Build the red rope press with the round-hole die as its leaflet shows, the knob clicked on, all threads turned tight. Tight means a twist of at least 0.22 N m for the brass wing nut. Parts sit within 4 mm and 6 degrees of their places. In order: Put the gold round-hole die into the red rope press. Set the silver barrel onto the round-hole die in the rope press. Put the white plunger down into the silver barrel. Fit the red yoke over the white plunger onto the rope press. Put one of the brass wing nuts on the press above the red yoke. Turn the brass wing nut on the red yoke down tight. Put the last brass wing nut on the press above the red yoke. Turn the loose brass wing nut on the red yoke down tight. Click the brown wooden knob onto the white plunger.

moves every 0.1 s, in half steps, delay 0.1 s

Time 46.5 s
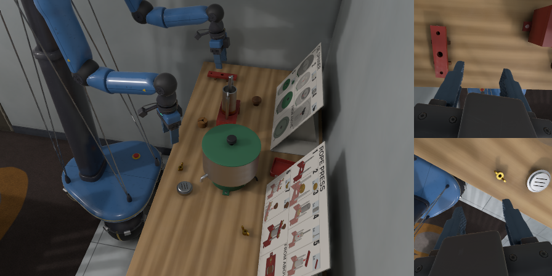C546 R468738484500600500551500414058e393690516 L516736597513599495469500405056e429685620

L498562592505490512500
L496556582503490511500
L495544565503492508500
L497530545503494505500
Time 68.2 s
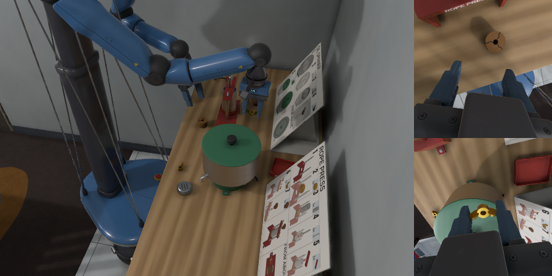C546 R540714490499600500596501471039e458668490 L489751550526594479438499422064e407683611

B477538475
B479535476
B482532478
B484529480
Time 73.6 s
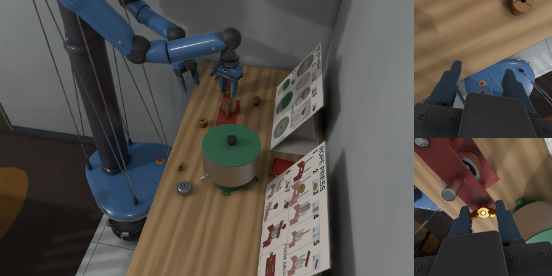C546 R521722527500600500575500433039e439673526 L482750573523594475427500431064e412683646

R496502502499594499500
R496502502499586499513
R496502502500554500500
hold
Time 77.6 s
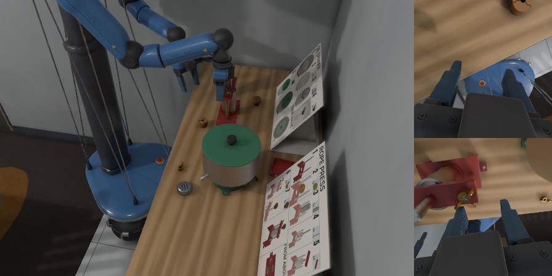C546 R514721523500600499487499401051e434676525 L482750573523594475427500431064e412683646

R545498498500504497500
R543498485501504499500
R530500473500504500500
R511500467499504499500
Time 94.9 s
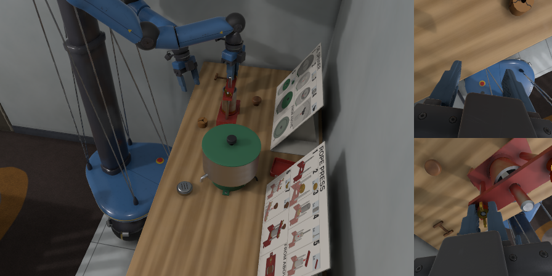C546 R526723555500600500438500422017e445666538 L483750573523594475427500431064e412683646

hold
hold
hold
R497500500
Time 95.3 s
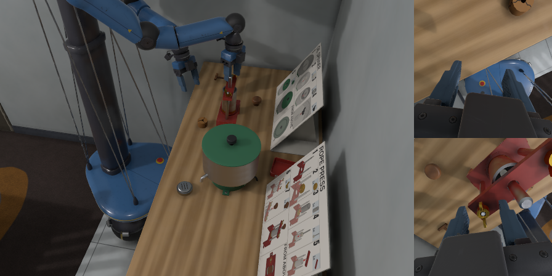C546 R526723555500600500435500424048e445666539 L483750573523594475427500431064e411683646

hold
R496498502
R502488507
R505480515
R492486527500496500500
R478496537500492500500
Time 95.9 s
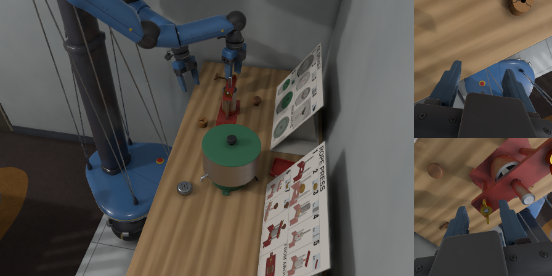C546 R527721556500600500435500424048e446665539 L483750573523594475427500431064e411683646

R481500539500490500500
R494500537500490500500
R512500529500492500500
R525500520500492500500
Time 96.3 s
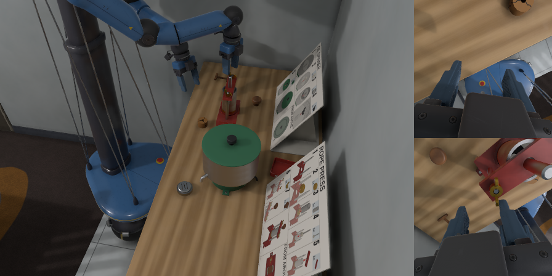C546 R524720564500600500440500420048e445665543 L482750573523594475427500431064e412683646

R534498507500490500500
R539498492500490500500
R533498478500490500500
R524498468501490499500
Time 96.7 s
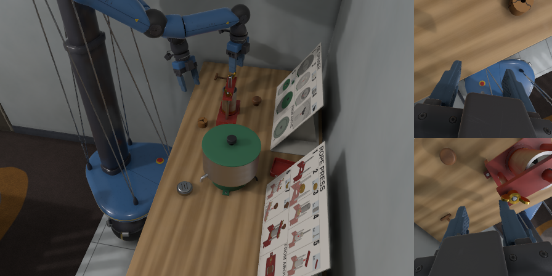C546 R531720566499600500446499416048e453657545 L482750573523594475427500431064e411683646

R509500463501492499500
R497500465500492500500
R480500471499490499500
R468500479499490499500
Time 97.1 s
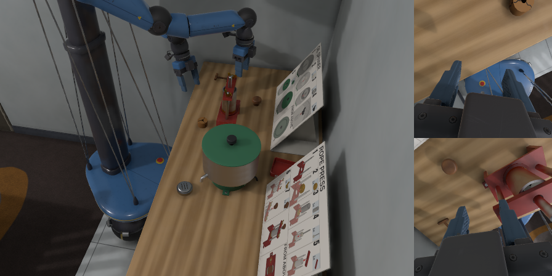C546 R535720559499600500452500412047e456654542 L483750573523594475427500431064e411683646

R456502493500492500500
R449502506500492500500
R449502518499490501500
R453500528499490501500
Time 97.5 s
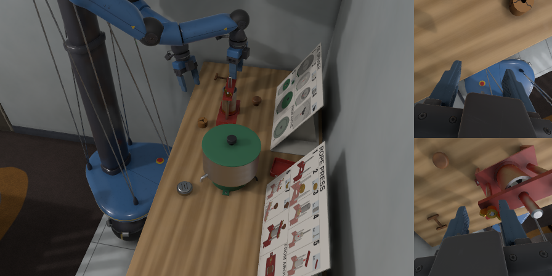C546 R529720556500600500457501410048e447664540 L483750573523594475427500431064e412683646

R469500534500492500500
R485500538500492500500
R503500535500490500500
R520502529500490500500
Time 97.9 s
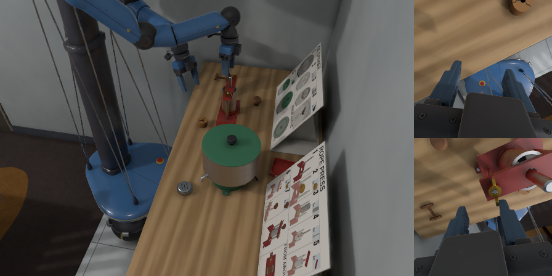C546 R521720563500600500464500407048e443668542 L482750573523594475427500431064e411683646

R532500515500492500500
R537500504500492500500
R539498489500490500500
R536498478501490499500
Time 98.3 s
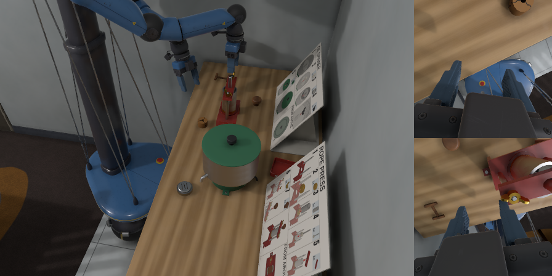C546 R528721567499600500471499404048e450660545 L482750573523594475427500431064e411683646

R521500471501490499500
R505500467500490500500
R488500468500492500500
R473498473499492499500
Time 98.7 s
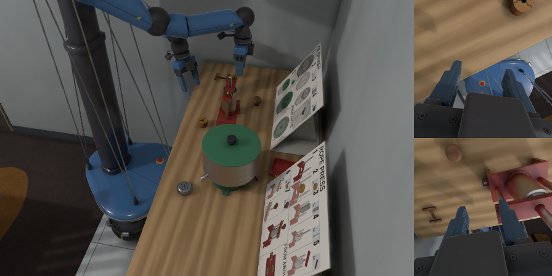C546 R534721561499600500478500402047e455655543 L483750573523594475427500431064e411683646

R459500480499490499500
R450502490500490500500
R445502504499492501500
R447502517499492501500
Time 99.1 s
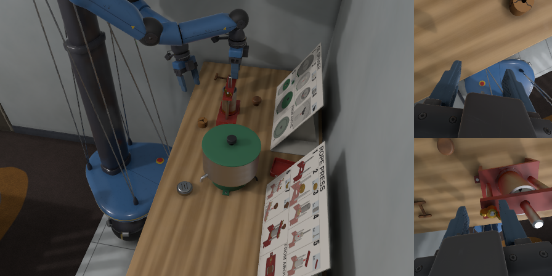C546 R529720557500600500484500401047e447665540 L483750573523594475427499431064e412683646

R460500526500490500500
R476500532500490500500
R495500536500492500500
R510502533500492500500
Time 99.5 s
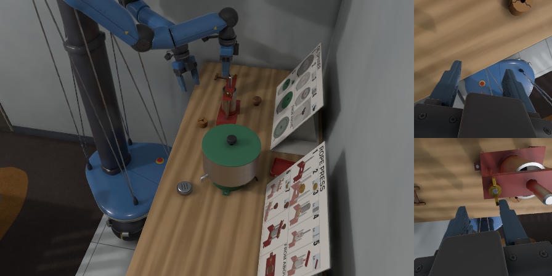C546 R519721561500600500492500400048e441670541 L482750573523594475427500431064e411683646

R525502526501490501500
R538500515500490500500
R541498502500492500500
R539498492500492500500
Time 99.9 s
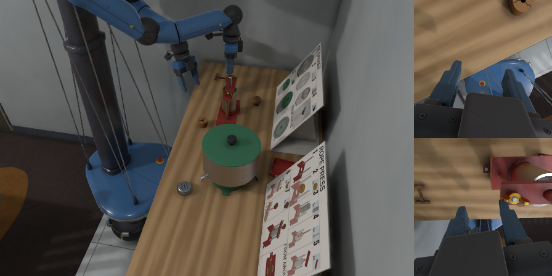C546 R525721567500600500499500400048e446664544 L482750573523594475427500431064e412683646

R529500480500490500500
R515500471501490499500
R497498468501492499500
R481498467499492499500
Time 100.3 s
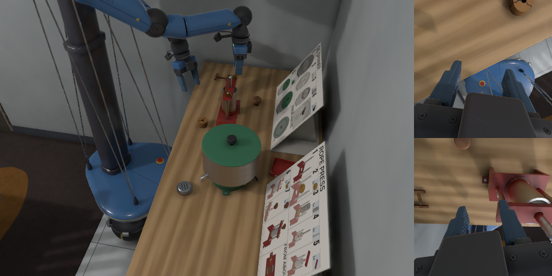C546 R532721563499600500506500400047e453657543 L483750573523594475427500431064e411683646

R466500472499490499500
R455502478500490500500
R447502490499492501500
R445502502500492500500
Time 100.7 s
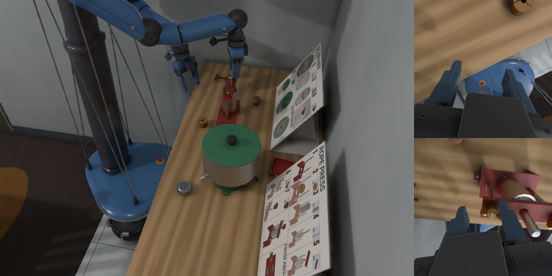C546 R527721558500600500513500401048e446665540 L483750573523594475427499431064e411683646

R456500517500490500500
R469500526499490501500
R486500533500492500500
R501502535500492500500
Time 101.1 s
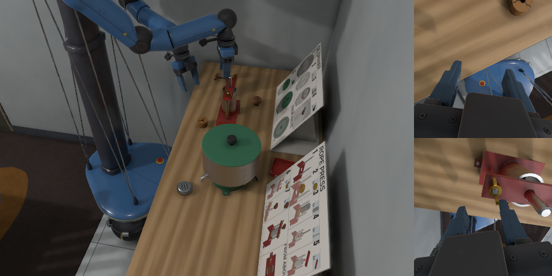C546 R518721560500600500519500402048e439671540 L482750573523594475427500431064e411683646

R519502533500490500500
R533500527500490500500
R538500515500492500500
R540498503500490500500
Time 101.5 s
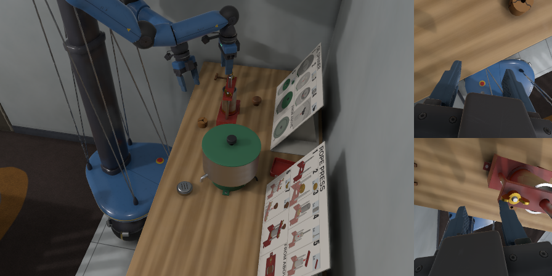C546 R521721566500600500526500403048e443667544 L482750573523594475427500431064e412683646

R533500490500490500500
R524500479501492499500
R508500470501492499500
R492498464501490499500
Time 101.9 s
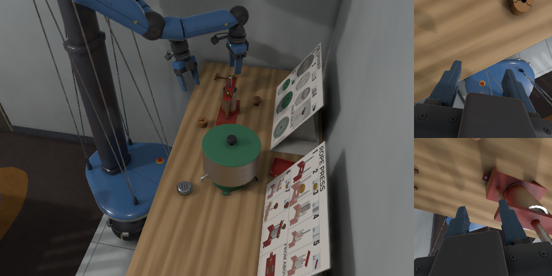C546 R529721565499600500533500405047e450660544 L483750573523594475427500431064e411683646

R477500463499490499500
R466500469499492499500
R472502480
R484502491499498501500
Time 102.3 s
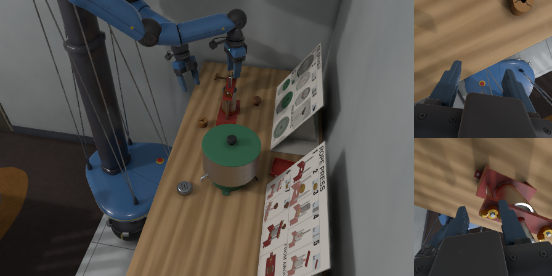C546 R526721558500600500539500408048e446666540 L483750573523594475427500431064e411683646

hold
R497498503500500500500
R497502503
R500510494
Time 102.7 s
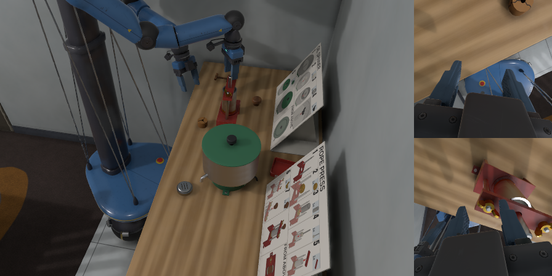C546 R525721557500600500540500408048e445667539 L482750573523594475427500431064e412683646

R502518486500500500460
R502512489500500500460
R497504497500500500460
R496500502
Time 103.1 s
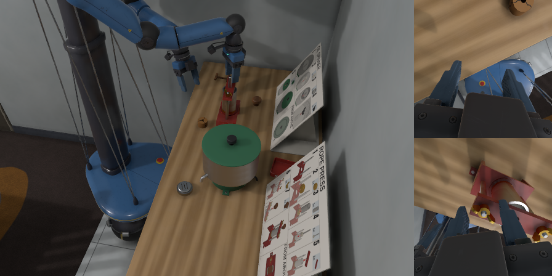C546 R526724555500600500540500408048e445666538 L483750573523594475427500431064e411683646

R496500502500500500460
hold
hold
hold
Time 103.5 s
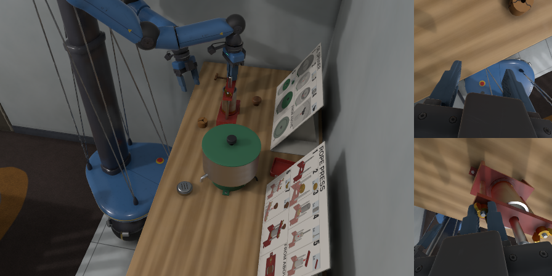C546 R526724554500600500540500408016e445666538 L483750573523594475427500431064e412683646

R497500503500506500500
R497500503500534500500
R497500503500566500500
R496500502500580500500
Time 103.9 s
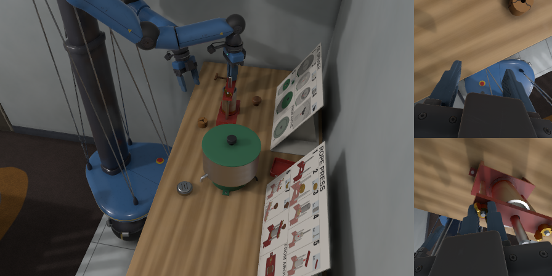C546 R526724555500600500529500404016e445666538 L482750573523594475427500431064e411683646

R497500500500582500500
R497500500500582500500
R497500500499578499500
R497500500499548499500
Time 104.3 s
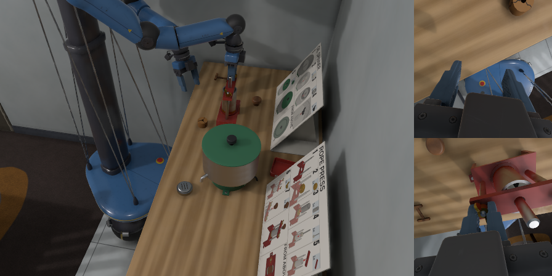C546 R526724555500600500469500405016e445666538 L483750573523594475427500431064e411683646

R497500500500518500500
hold
hold
R497500500500504500532
hold
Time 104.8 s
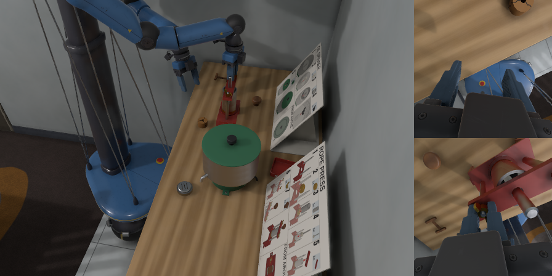C546 R526724555500600501451500413016e445666538 L483750573523594475427500431064e411683646

hold
hold
hold
hold
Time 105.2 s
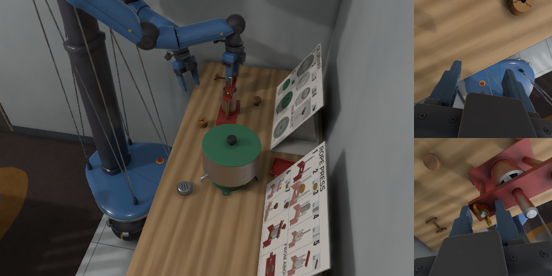C546 R526724555500600501450500413044e445666538 L483750573523594475427500431064e412683646

R496490502 L507500501500498500500
R496474502 L527500500500494500500
R493454502499500499500 L551500500500486500500
R489436498499498499500 L578498500500480500500
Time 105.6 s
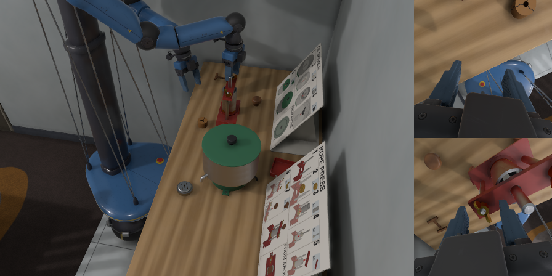C546 R526721555500600501449500414048e445666538 L485750573524594475429499430064e412684643

R471442487497492495500 L599498500500478497500
R446464470492484488500 L611500502500476497500
R429492450491478484500 L614500505500474497500
R430516432491478484500 L615500506500476497500
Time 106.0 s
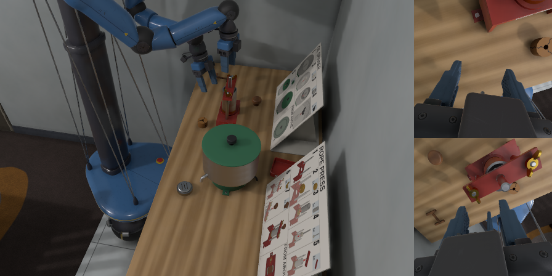C546 R521710553504600499453501412048e439672537 L503750573527594478439500421064e420689630

R435532417493478483500 L617504508498478496500
R440538414493478483500 L615510509500480494500
R442540415493480483500 L611514508498482493500
R442540418495480485500 L598514507497484492500
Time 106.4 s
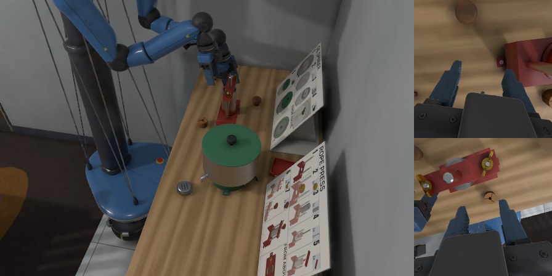C546 R505715534519598495471501404048e418685529 L533751575533593483456500410064e438691618

R445538424496480486500 L577512507498486493500
R450532433495482488500 L551508506500490494500
R460526448497488492500 L527504503
R473518465498492493500 L510502501
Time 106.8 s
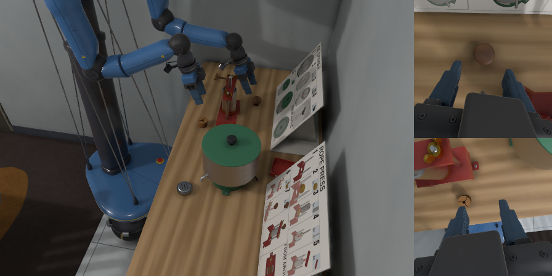C546 R494723517531595496486500401048e397690524 L551754576539591486465500406064e451690613

R485510481
R493506493499498499500
hold
hold
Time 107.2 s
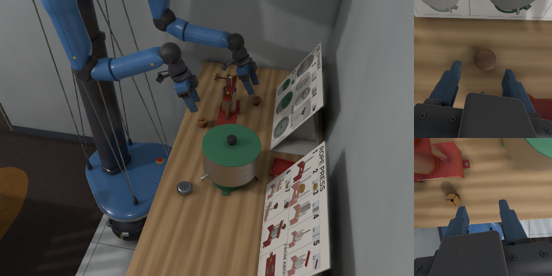C546 R490725512534594496490500401048e391691524 L552754576540591486465500406064e453690613

L496500502
hold
hold
L497500500
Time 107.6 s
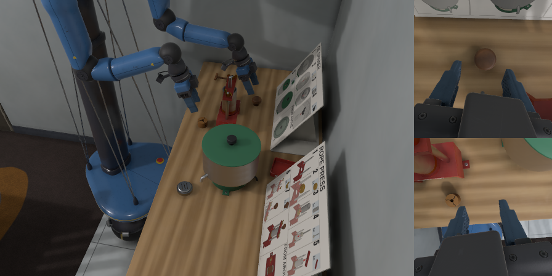C546 R490725512534594496490500401048e391691524 L552754576540591486465500406064e452690613

L497500500
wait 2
L500514497
L504528496
L508540494499498499500
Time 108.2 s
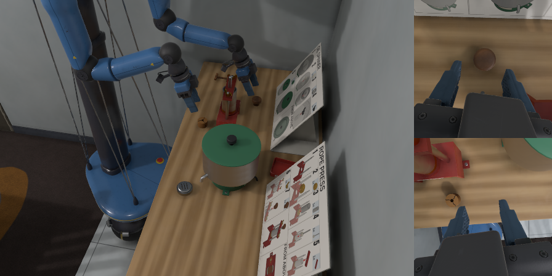C546 R490725512534594496490500401048e392691524 L552756575539591486465500406064e453690613

L511546491
L514546491
L514540494
L512530495
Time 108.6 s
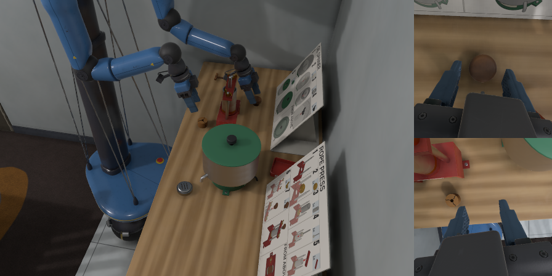C546 R490725512534594496490500401048e392691524 L556766573540591486466500406064e458689611

L508522497500500500460
L503512500500502500460
L499502501500502500460
hold
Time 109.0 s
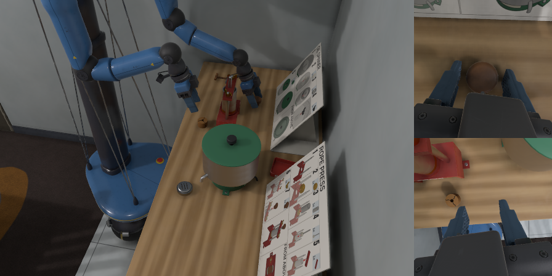C546 R490725512534594496490500401048e392691524 L558770572540591485466500406064e462687609

L497500503500500500460
L499500501500500500460
L499500501500500500490
L497500500500500500490
L496500502500500500490
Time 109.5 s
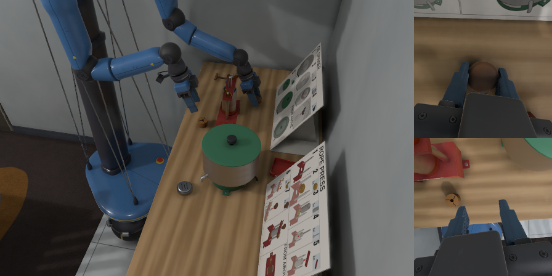C546 R490725512534594496490500401048e391691524 L558770573540591485465500406042e463687609

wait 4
L499500501
L499496501
L499482501
L497460500
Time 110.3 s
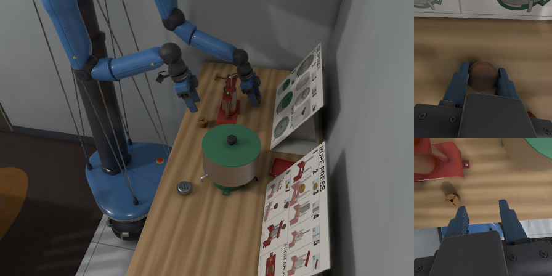C546 R490725512534594496490500401048e392691524 L557770573539591486465500406042e462688609

L493434496
L490410491500502500500
L482396484500506500500
L476392476500508500500
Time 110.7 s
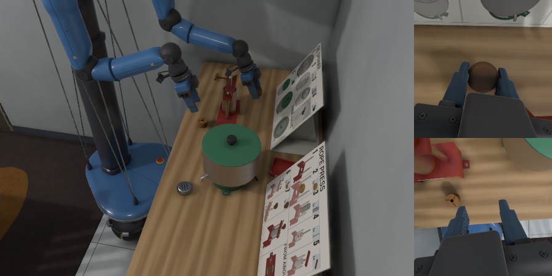C546 R491725512534594496490500401048e392691524 L557756571540591485465500406042e458689610

L470392470500508500500
L467392468500508503500
L461394462500508503500
L457398458500508500500
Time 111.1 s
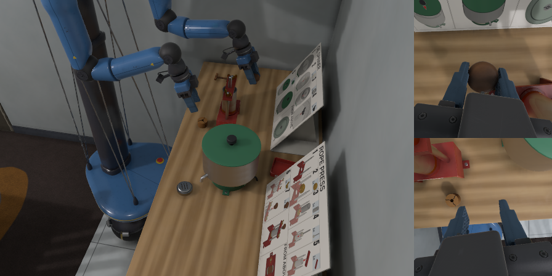C546 R490725512534594496490500401048e392691524 L551732565538591483459500409042e454690611

L451404456500506500500
L445408451500506500500
L439414445500506500500
L436426440500506500500
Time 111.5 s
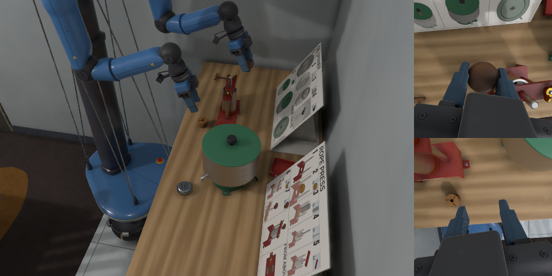C546 R490725512534594496490500401048e392691524 L540710556538591481455500411042e454689608

L434456438499506501500
L439488445497506500500
L458514463499504499500
L481526483
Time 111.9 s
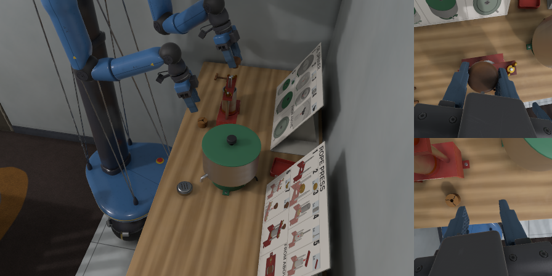C546 R490725512534594496490500401048e392691524 L527700543537591479451500413042e454689604

L493520496
hold
hold
hold
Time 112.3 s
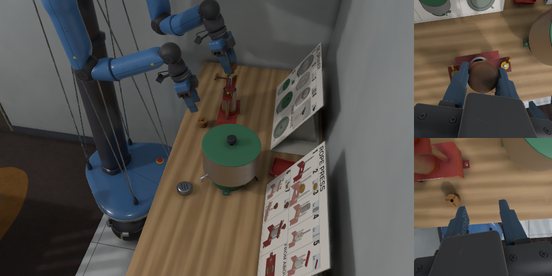C546 R490725512534594496490500401048e392691524 L524704540537590479451500413042e452689604

hold
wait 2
L499500501
hold
hold
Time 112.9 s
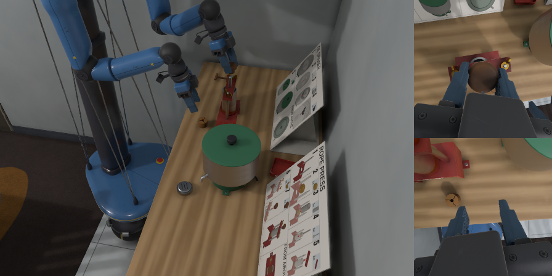C546 R490725512534594496490500401048e392691524 L525704540537590479451500413042e452689604

hold
L496512499
L494522500
L494524500
L496522502
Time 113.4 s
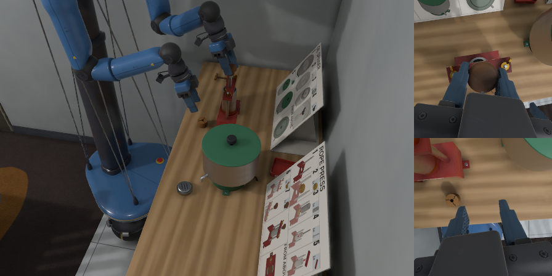C546 R490725512534594496490500401048e392691524 L524706540537590479451500413042e451689605

L497518503
L497516503
L497510500
hold
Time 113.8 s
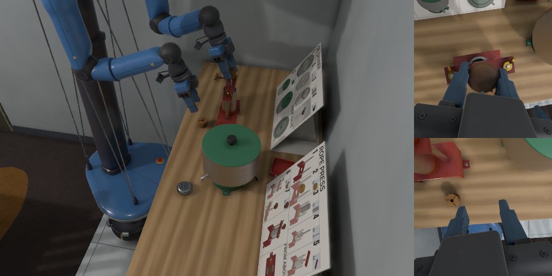C546 R490725512534594496490500401048e392691524 L524710540537590479451500413042e449690607

hold
hold
L499508501
L499516501
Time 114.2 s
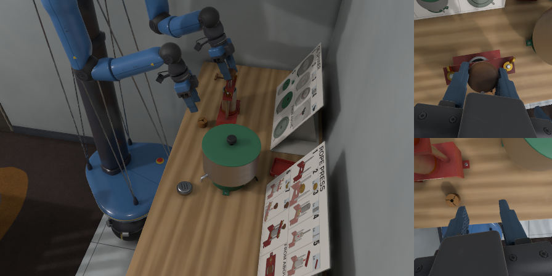C546 R490725512534594496490500401048e392691524 L524711540537590479451500413042e449690607

L497520503
L496520502
L496524502
L499530501
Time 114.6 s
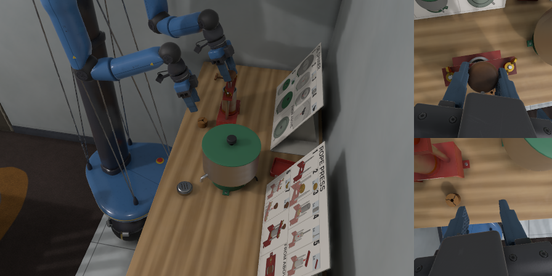C546 R490725512534594496490500401048e392691524 L524713540538590478451500413042e449690608

L499530501
L499528501
L499516501
L499502501
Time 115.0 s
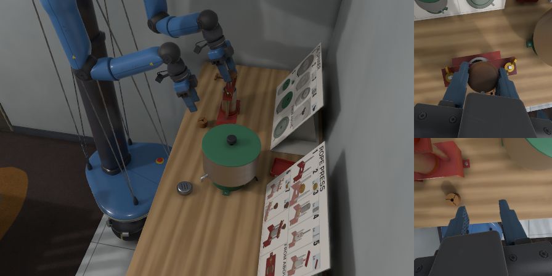C546 R490725512534594496490500401048e391691524 L524713540539589478451500413042e448690608

L499484501
L499466501
L496462502
R495498503500500500500 L495470503
